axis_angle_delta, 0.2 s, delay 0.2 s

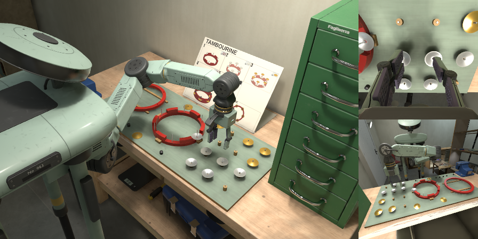R 618 -215 103, 0 1 -100, 1 -100 -1, 54. Base. Camera -160 -754 929, 57 55 -62, 70 -71 1

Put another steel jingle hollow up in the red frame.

position: -1.5 -8.8 -0.7; rotation: -0.95 -0.30 -0.04 0.3
base: 0.0 0.0 0.0
